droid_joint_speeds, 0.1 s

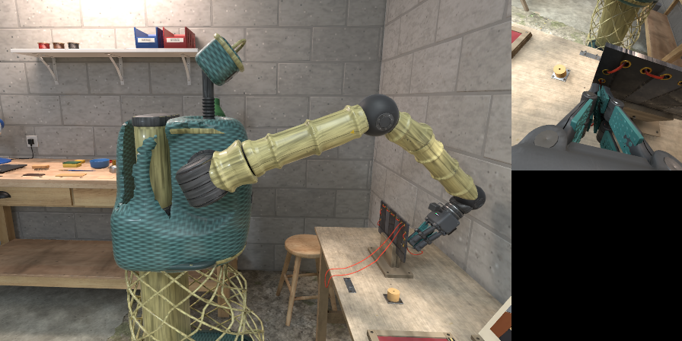R joints 115 -1 18 67 -6 -93 17, 770 -64 844, -69 1 -73, 1 100 0, 3. Torso joints 546. Base. Camera 260 -1123 1326, -4 98 -22, 100 4 0

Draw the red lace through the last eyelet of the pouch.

[-0.03, -0.01, -0.01, -0.04, 0.01, -0.10, 0.02, 1.00, -0.001, 0.000, 0.000, 0.00]
